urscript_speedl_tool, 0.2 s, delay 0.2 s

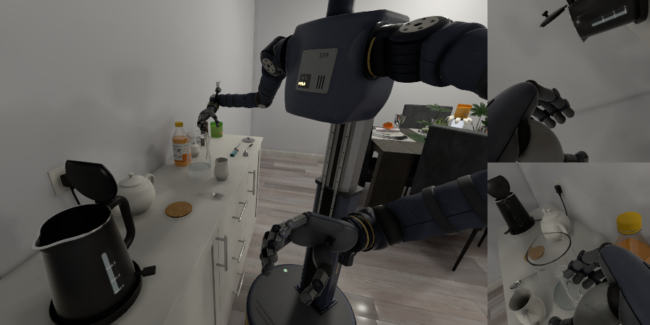R -163 279 1144, 42 59 -69, -86 1 -51, 52, tips 15 13 124, 21 80 126, 4 81 125, -12 81 122, -27 85 109. L 70 276 230, -54 14 -83, 83 26 -50, 46, tips 15 -16 124, 21 -78 125, 4 -77 125, -12 -78 122, -28 -80 109. Camera 498, 1 39 92, 100 -2 0

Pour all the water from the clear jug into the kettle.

speedl(in_tool([-0.100, 0.032, 0.037, 0.09, 0.21, -0.07]), a=5) # right
rq_move(141) # right
set_thumb([-0.004, -0.044, 0.009]) # right
set_index([0.000, 0.012, 0.005]) # right
set_middle([0.000, 0.004, 0.004]) # right
set_ring([0.000, 0.000, 0.000]) # right
set_little([0.000, 0.000, 0.000]) # right
speedl(in_tool([0.000, 0.000, 0.000, 0.00, 0.00, 0.00]), a=5) # left
rq_move(132) # left
set_thumb([0.000, 0.000, 0.000]) # left
set_index([0.000, 0.000, 0.000]) # left
set_middle([0.000, 0.000, 0.000]) # left
set_ring([0.000, 0.000, 0.000]) # left
set_little([0.000, 0.000, 0.000]) # left
